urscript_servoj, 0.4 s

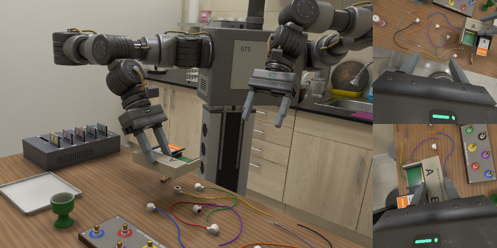R joints 85 84 -81 122 -58 1 -89, 474 -414 127, 45 36 -82, 62 -79 0, 44. L joints 107 -8 -87 90 -71 -6 -41, 499 -168 221, 32 -39 -87, -78 -62 -1, 75. Torso joints 664. Camera 1181 -541 414, -93 25 -28, 24 97 5
servoj([1.4811, 1.4612, -1.4199, 2.1292, -1.0151, 0.0191, -1.5568]) # right
rq_move(153) # right
servoj([1.8686, -0.1425, -1.5123, 1.5782, -1.2407, -0.1072, -0.7106]) # left
rq_move(82) # left
set_torso([0.664])

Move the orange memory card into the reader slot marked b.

servoj([1.4887, 1.7317, -1.4579, 2.1381, -0.9886, 0.1831, -1.7701]) # right
rq_move(176) # right
servoj([1.8683, -0.1425, -1.5127, 1.5795, -1.2409, -0.1083, -0.7096]) # left
